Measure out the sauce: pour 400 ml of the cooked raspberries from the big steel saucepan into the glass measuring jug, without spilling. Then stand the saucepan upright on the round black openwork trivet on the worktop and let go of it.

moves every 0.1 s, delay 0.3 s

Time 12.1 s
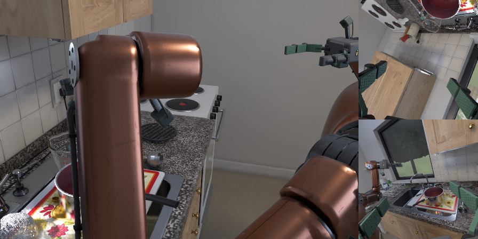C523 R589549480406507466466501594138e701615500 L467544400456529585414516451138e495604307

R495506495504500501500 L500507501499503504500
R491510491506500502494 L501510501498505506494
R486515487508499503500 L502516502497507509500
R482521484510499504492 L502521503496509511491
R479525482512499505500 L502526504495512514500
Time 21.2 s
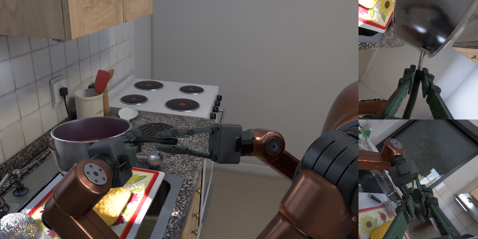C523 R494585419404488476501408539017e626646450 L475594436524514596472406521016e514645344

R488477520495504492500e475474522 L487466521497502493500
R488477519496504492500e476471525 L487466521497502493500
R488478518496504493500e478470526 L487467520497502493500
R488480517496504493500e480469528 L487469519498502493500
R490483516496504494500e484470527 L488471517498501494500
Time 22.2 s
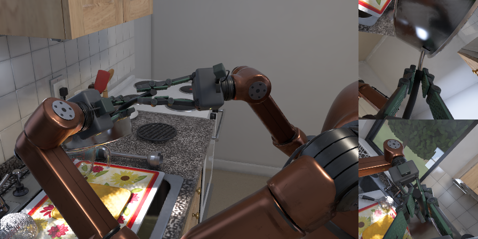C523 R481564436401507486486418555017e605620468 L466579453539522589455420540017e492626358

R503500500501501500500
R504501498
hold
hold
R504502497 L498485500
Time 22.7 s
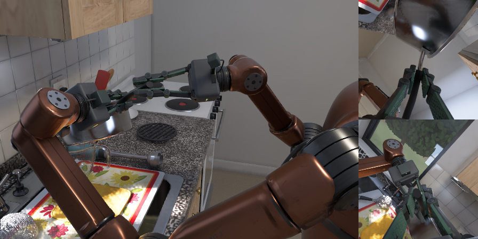C523 R479562438401509487485419556017e604615473 L465578454540523589454421541016e490623360

R503501498501500499500 L497484501502498500500
R501498499500500498500 L495482502501498499500
R498496500500500498500 L493481503501498498500
R496493502499500497500 L491479503500498497500
R494491503498500496500 L489478504499498496500
R492488504497499495500 L487477505498498495500
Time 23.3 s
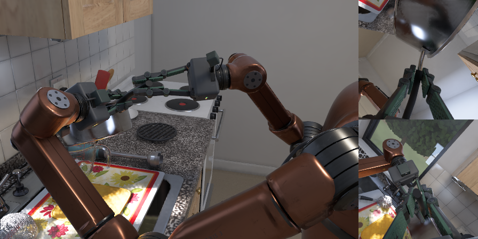C523 R479561439401511487484420557017e602613474 L464577455540523589453422542016e489622360

R490487505497499495500e490474508 L486476505498498495500
R489487505497499495500e491469513 L485476505498497495500
R490487505497500495500e492469512 L486476506498497495500
R491488506498500495500 L486477506499498495500
R491488506498500496500 L487477506499498496500
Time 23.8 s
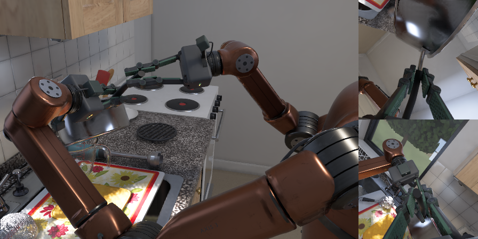C523 R472555442403518484476425562017e598602476 L459573457540526588446429546016e485615363

R492490505498500496500 L487479506498498496500e493484512
R493490505497500496500 L489480506498498496500e494485511
R494491505498500496500 L490481506499498496500
R495491506498500497500 L491481506499499497500
R495492505498501497500 L491481506499499497500
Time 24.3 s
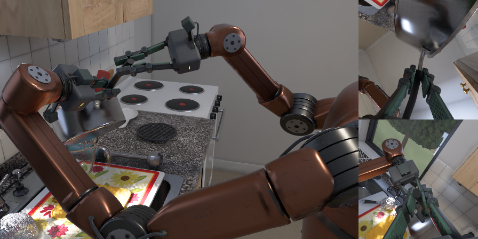C523 R467550446404523482471430566017e594590478 L455570460541528587441436549016e481609367

R495492505498501497500 L491482506499499497500
R495492506498500497500 L491482506499499497500
R495492506498500497500 L491482506499499497500
R496492506498500497500 L492482506498499497500
R495492506498500497500 L492482506498499497500
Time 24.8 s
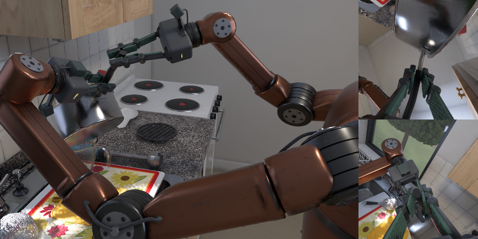C523 R462546451406529480466437569017e591582477 L451568463543530585437443552016e479603370

R495492506498501497500 L492483506499498497500
R495492506498501497500 L492483506499498497500
R494492506498501497500 L492483506499499497500
R494492507498500497500 L492483506498499497500
R494492507498500497500 L492484506498499497500
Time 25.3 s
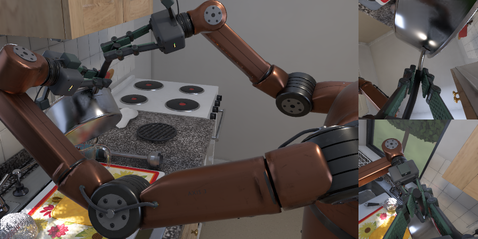C523 R457543455408532479463442573017e588574476 L448566466544533584434449555016e477597374

R494492507498500497500 L492484506498499497500
R494493507498501497500 L492485505499499497500
R495493506498501497500 L493485505499499497500
R497494504 L494486504499499498500
R498495503499500498500 L495486503499499498500
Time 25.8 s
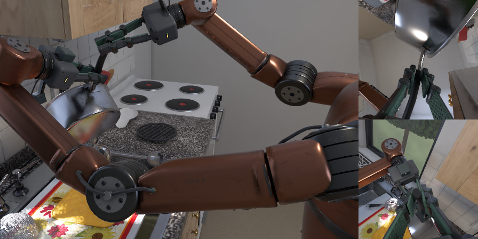C523 R453541459410536477460448575017e586564473 L445564469546535582432455557016e476590378

R500496501 L496487502
R501497501500500499500
L499488500
hold
hold
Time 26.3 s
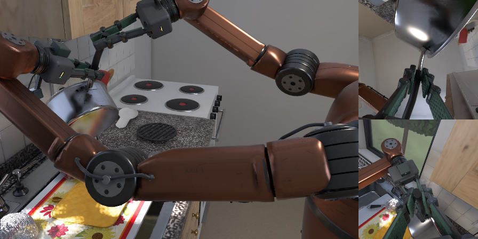C523 R450539462411538476458451577017e585558471 L443563471547536581430459559016e475586380

hold
hold
hold
hold
hold
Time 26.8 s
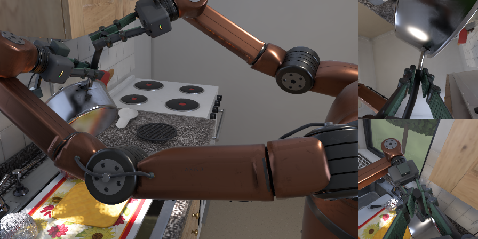C523 R450539462411538476458452577017e585557471 L443563472547536581430459559016e475586380

hold
hold
hold
R502498499500500499500 L499489500501499499500
R501497501 L498489501500499499500
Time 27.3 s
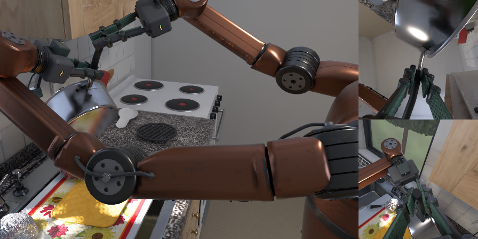C523 R450539462411538476458452577017e585557471 L443563472547536581430459558016e475586380

R499496502499500498500 L497488502500499498500
R499496502 L497488502500500498500
R500497501
L499489500
hold
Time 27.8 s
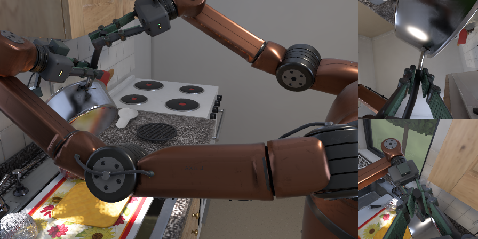C523 R449538464412539475457454578016e584553469 L442563472547536581429461559016e475584382

hold
hold
hold
hold
hold
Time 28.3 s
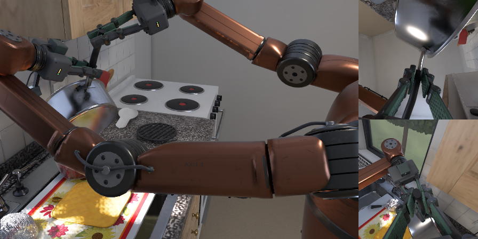C523 R449538464412539475457454578016e584552468 L441562473548536580429461559016e475583382

hold
L501490499501499500500
R506500497 L502491497501499501500
R509501494502500502500 L504491496502499502500
R513504490503501503500 L507493493504500503500
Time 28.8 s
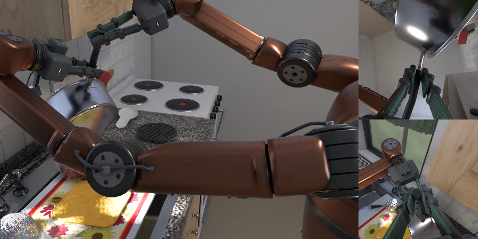C523 R449538464412539475457454578016e584552468 L441562473547536580429461559016e475583382

R518506486505500505500e505543512 L511495490505500505500
R523510481506500506500e507548514 L514497487507500506500
R526512478507499508500e509552513 L517498484508499507500
R527514476508499508500 L517498483508500507500
R527514477508499508500 L517498483508500507500
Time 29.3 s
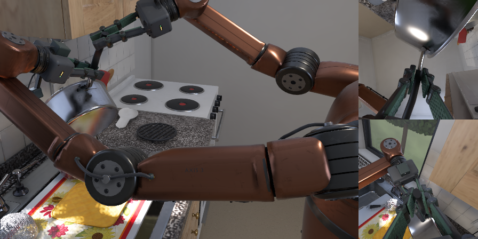C523 R453540460410536478460448576017e586564473 L444564470545535582431455557016e476590378

R525514478507499508500 L516498485508501507500e510527487
R524514480507499507500 L515498486507500507500
R521514482506499506500 L513498488507500506500
R519512484506499506500 L511496490506500505500
R517512485505499505500 L510496490506501505500
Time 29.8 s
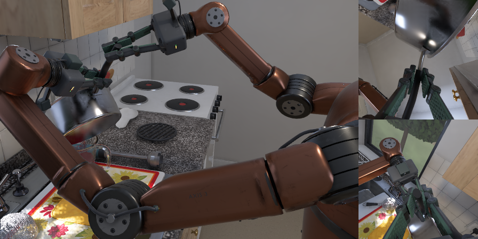C523 R462546451406528482467436569017e591583477 L451567463541530586437442551016e479603370

R517511485505499505500 L509495491506500505500
R516512486505499505500e509525499 L509496491506500505500
R516512486505500505500 L509496491506500505500
R516513486505500505500 L509496491506500504500
R516513486505500505500 L509496491506500505500
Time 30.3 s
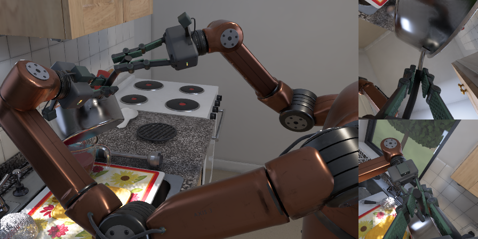C523 R467550446404523483472429565017e595593478 L455570459540527588441434547016e483611365

R516513487505499505500 L508496491506499505500
R516514487505499505500 L508496492506500505500
R515514487505499505500 L508496492505500505500
R515514487505499505500 L508496492506500505500
R514514488505499504500 L508496492505500504500
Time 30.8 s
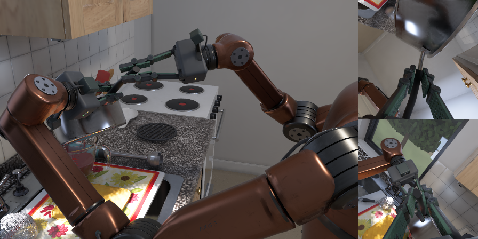C523 R473555441403517485477423560017e599602478 L459573456538524589446427542016e486618361

R513512489504500504500 L507495493505500503500
R511510491504500503500 L505494495504500503500
R508508494 L503492497
R506506496 L501491498503499501500
L500490499
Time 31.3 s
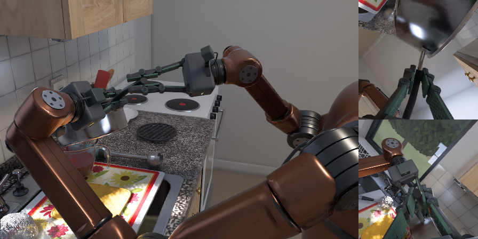C523 R477560436402512485482418555017e602608477 L462576452537521590451421538016e490623358

hold
R504502497501500501500
hold
hold
hold
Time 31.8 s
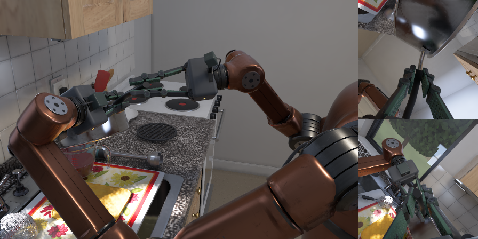C523 R478561436402511485483417554017e603609478 L463577452537520591452421537016e491624358

Re503497506
Re504490514
Re505484521
R506503500 L501489502
R508505502502500501500 L503489504503500501500
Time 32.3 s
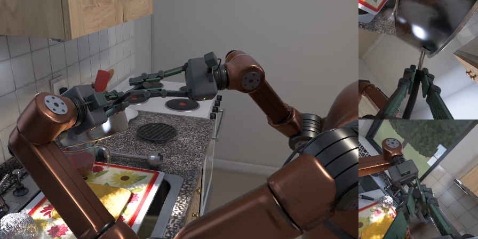C523 R478561436402511485483417554017e603608479 L463577452537520591452420537016e491624358

R512507506503500502500 L507491509503499502500
R516510510503499503500 L510493513504499503500
R521513517503499503500 L515496520504499503500
R525516523504499504500 L518498525505499504500e512514515
R530519529505499505500 L523499532506499505500e516518519
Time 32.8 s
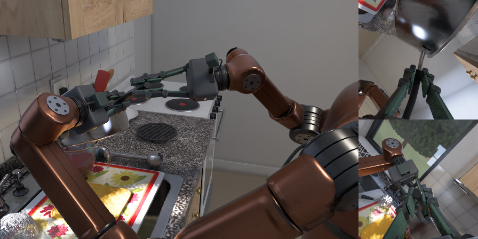C523 R480563438402509485484416552017e607606485 L465577454536519591453419536016e492626359

R534522534506499506500 L527501537507498506500
R538525539506499507500 L531503542507498507500
R541528542507499507500 L534506545507498507500
R542530545507498507500 L534506547508498507500e526522526
R542531545507498507500 L535507548508498507500
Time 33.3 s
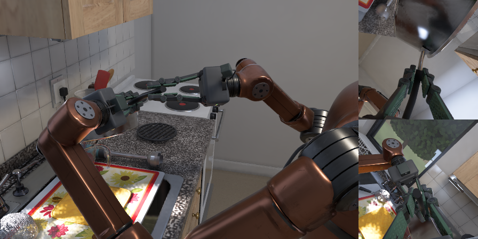C523 R490569449401504483489413547017e625613495 L474582466533516593458414530016e499634365

R541531545507498507500e570473540 L534507549508498507500
R540532545507498507500e566447544 L534507549508498508500
R537531544507499506500e555419544 L531506547508498507500
R534529545506500506500e542412535 L527505544507497506500
R531528548505500505500e532425522 L524505544507497505500
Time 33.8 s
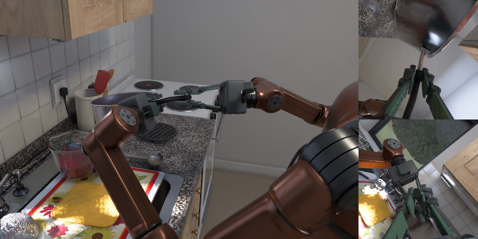C523 R508580468402495480497408538017e654605511 L490590486530511595467408521016e512643375

R530530550505499504500e525452510 L522507546507497505500
R528532553505499503500 L521509549506498505500
R525532556505499503500 L520510552505498505500
R521532557504500503500 L516510554505498504500e521499533
R517532557503500502500 L512511554504497504500e521497535
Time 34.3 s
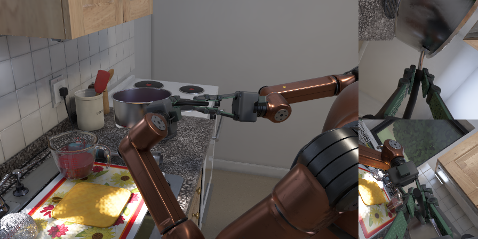C523 R523592490404487475505405531017e668573521 L504599508525505597474404512016e524648385

R514531558503500501500 L509511554504497503500
R512531559502499500500 L507511555503497502500
R510531558502499500500 L505512554502497502500
R508531555 L504512551502497502500
R507531550501500500500 L503513546502496501500
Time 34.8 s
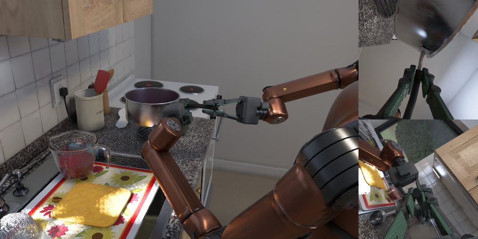C523 R530603512405485471507404529017e667570521 L510609530522503597477403508016e533646399

R507532544 L503513540e515487530
R506532537501501501500 L503513534502497502500
R505531530501501501500 L502512527502498502500
R504530523 L501510521502498502500
R504528515 L501509514
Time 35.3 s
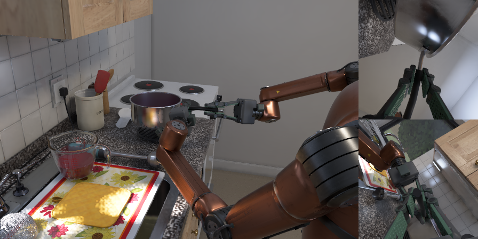C523 R533615535407485467505404529017e658577520 L513621551519503598476403508016e539641412

R503525509e485518493 L501507508
R503522504e487514494 L501504503
R502519501 L500502500
R502515500 L500500499
R502512500 L501498499
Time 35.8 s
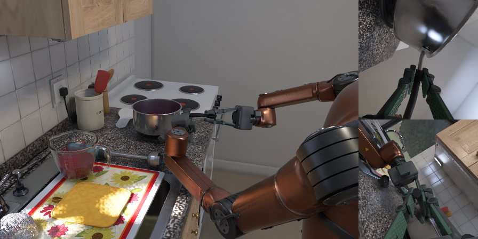C523 R534626543407485467505405529017e649585517 L514632559517503598477403507016e542638417

R503509500502501500500 L501495499
L501495499
L501495499
R502505500 L501495499
hold
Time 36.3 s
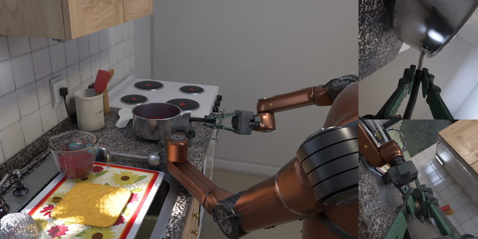C523 R534629543407485467505404529017e647588516 L514635559517503599477403507016e543639417

L501495499
hold
hold
R501503499501501500540 L501499499501500501540
R502503500501501500540 L501499499501500501540
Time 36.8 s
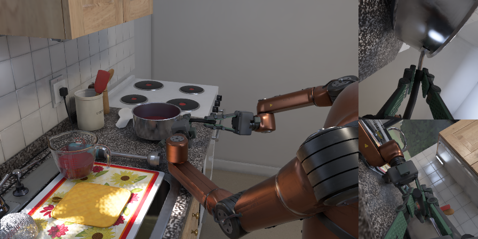C523 R534630543407485467505404528017e647588516 L514635559517502599477403506016e543639417

R502503499500501500540 L501499499501500501540
R501500499500500501540 L501502498500500501538
L501503498
L500505498
hold
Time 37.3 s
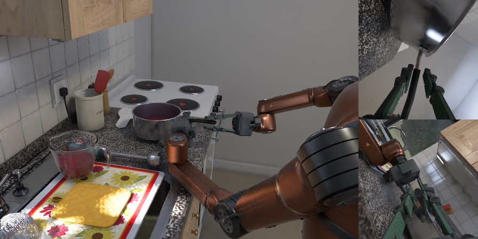C523 R535631543406485468505404528037e647589515 L514634559517501599478403505037e544638418

hold
R500499500500500500504 L500501499499500500503
R504500501 L500500496
R509501503500500500511 L499500491500500500508
R520502507 L498500483
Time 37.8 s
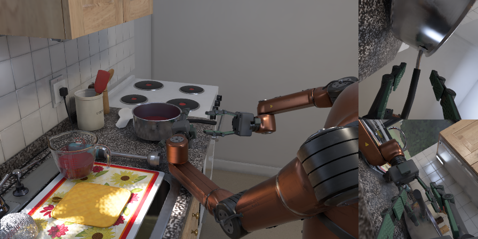C523 R535631543407485468506404527063e647589515 L514635559517501599478403505063e544639417

R530501511500500500518 L497499474500500500514
R539497515 L496496467
R543491516500500500514 L496492462500500500514e502518470
R540484515 L496485462
R535480513500500500505 L496480464501500500508
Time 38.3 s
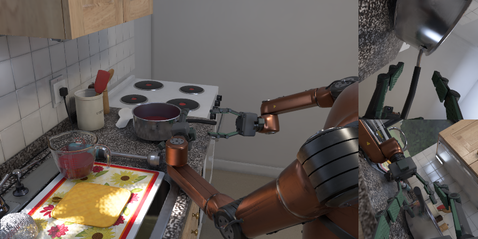C523 R542632546406485468506404528084e653588517 L513635553516502599478403506080e543644410

R526481510 L496476469
R517485506 L496477474500501500503
R509491503 L498481481
L498486487
L500493493
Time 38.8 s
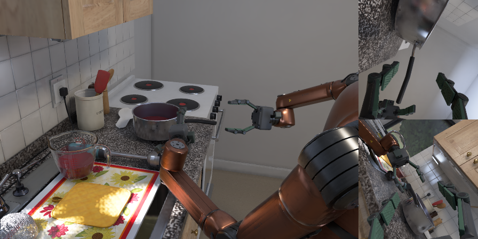C523 R558625551406485468506404528096e666581519 L510628537515502599478403505095e542649399

L499496497501500500500
hold
hold
hold
hold
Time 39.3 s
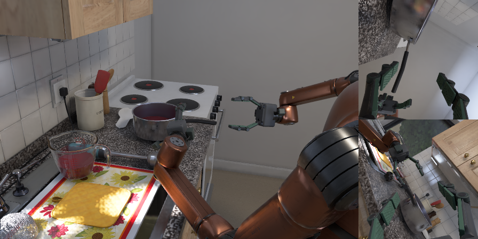C523 R560624552406485468506404528096e666580520 L510624533516502599478403506097e540650396

hold
hold
L500498499
hold
hold
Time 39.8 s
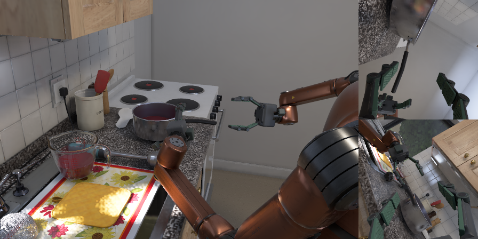C523 R559624552406485468506404528096e666580520 L509624533516502599478403505097e540650396

L500500500
hold
hold
hold
hold
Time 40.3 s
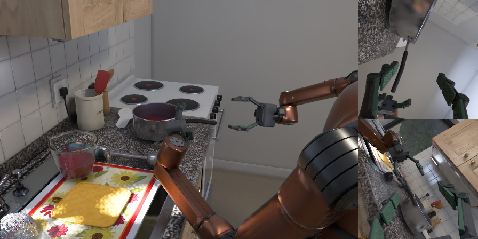C523 R559624552406485468506404528096e666580520 L509624533516502599478403505097e540650396

hold
hold
hold
hold
hold
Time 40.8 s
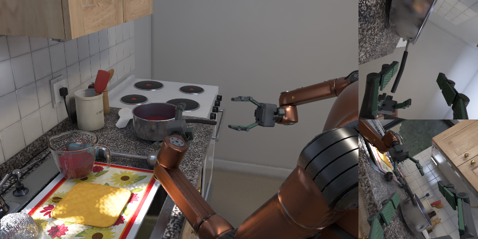C523 R559624552406485468506404528096e666580520 L509623533516502599478403505097e540650396

hold
hold
hold
hold
hold
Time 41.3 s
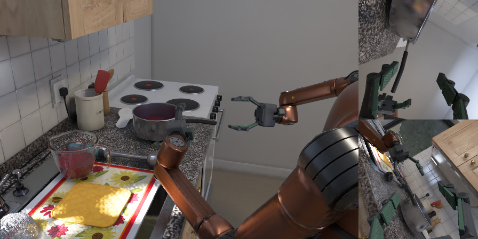C523 R559624552406485468506404528096e666580520 L509623533516502599478403505097e540650396

hold
hold
hold
hold
hold
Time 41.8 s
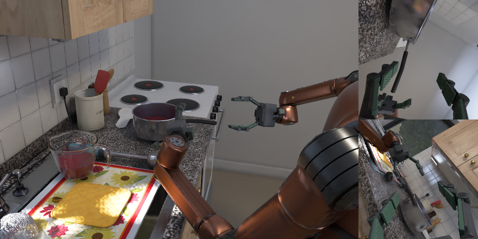C523 R559624552406485468506404528096e666580520 L509623533516502599478403505097e540650396

done
